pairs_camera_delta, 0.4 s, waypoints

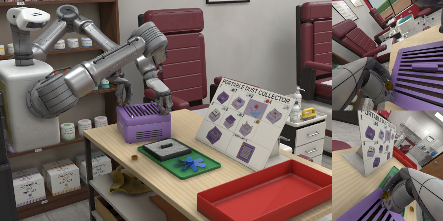R -12 1 1743, 1 95 31, 65 23 -72, 18, tips 16 32 134, 25 67 135, 6 66 135, -11 47 60. L -201 -38 1866, 0 95 30, -49 26 -83, 30, tips 15 -28 134, 25 -74 135, 7 -74 135, -11 -44 71. Base. Camera 669, -1 -95 -31

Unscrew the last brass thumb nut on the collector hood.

R: position x=+1 y=+0 z=-1 rotation rx=-0.8 ry=-42.7 rz=-13.9 grip=-15 thumb thumb_x=+0 thumb_y=+11 thumb_z=-3 index index_x=-1 index_y=-5 index_z=-1 middle middle_x=+0 middle_y=-3 middle_z=-1 ring ring_x=+0 ring_y=+0 ring_z=+0 | L: position x=-1 y=+0 z=+0 rotation rx=+0.6 ry=+44.3 rz=+13.9 grip=-13 thumb thumb_x=+1 thumb_y=-7 thumb_z=+0 index index_x=+0 index_y=+7 index_z=+0 middle middle_x=+0 middle_y=+9 middle_z=+0 ring ring_x=+0 ring_y=+0 ring_z=+0 | base forward=+0 left=+0 turn_left=+0.0
